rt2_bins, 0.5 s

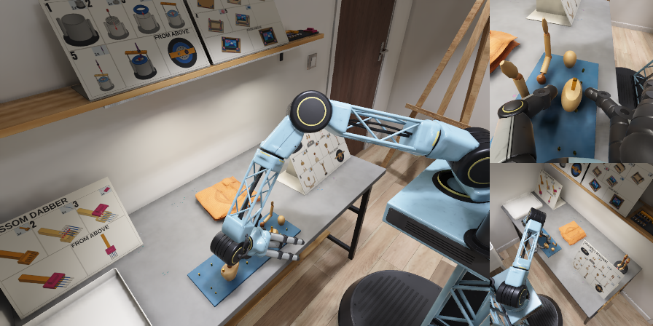R 475 422 33, 18 -80 -57, -97 -25 4, 51, tips 0 -38 176, 30 125 157, 0 36 178, -30 125 157. Base. Camera -63 919 880, 66 -49 -57, -63 -78 -6

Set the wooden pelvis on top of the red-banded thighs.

0 128 128 128 128 128 128 191 128 134 128 128 128 128 128 122 128 128 128 128 128 128 128
